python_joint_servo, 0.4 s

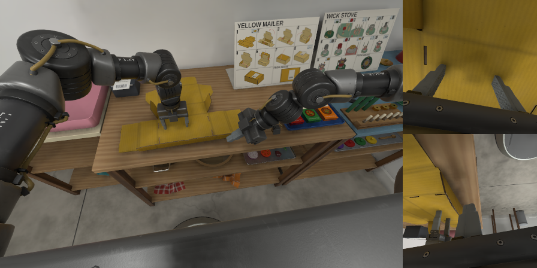R joints 91 53 -109 128 -39 -4 64, 427 -164 77, 10 59 -80, -99 -4 -15, 0. L joints 94 -1 -117 72 -65 12 -15, 569 39 15, 1 0 -100, 0 -100 0, 85. Torso joints 687. Base. Head -8 55. Camera 119 -11 572, 57 -8 -82, -14 -99 0
right.servo_j([1.592, 0.919, -1.894, 2.230, -0.681, -0.071, 1.117])
right.gripper.move(0.000)
left.servo_j([1.648, -0.022, -2.049, 1.254, -1.130, 0.209, -0.262])
left.gripper.move(0.085)
torso.move(0.687)
base.move(0.000, 0.000, 0.000)
head.move(-0.141, 0.961)

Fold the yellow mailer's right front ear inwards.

right.servo_j([1.531, 0.909, -1.925, 2.077, -0.631, 0.004, 0.997])
left.servo_j([1.630, -0.027, -2.057, 1.242, -1.121, 0.207, -0.268])
torso.move(0.688)
